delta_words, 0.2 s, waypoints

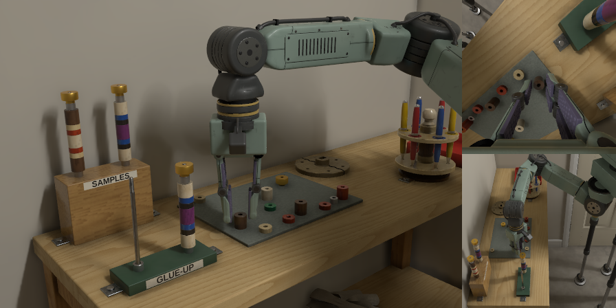R 7 333 768, 0 100 0, -100 0 3, 26. Camera 374, -1 30 95, 100 2 0

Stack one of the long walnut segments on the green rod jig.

R right 0 close 26
